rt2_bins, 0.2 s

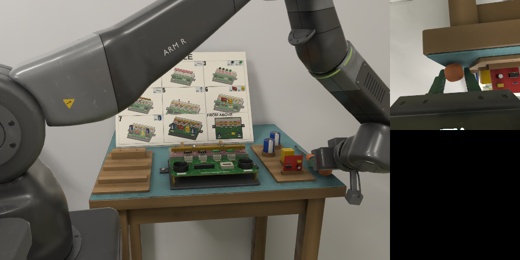R 364 -618 22, 87 -8 -50, 9 100 1, 38. Base. Camera -345 -162 360, 94 -18 -30, -19 -98 0

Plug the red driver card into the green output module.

0 128 128 140 128 128 129 166 128 128 128
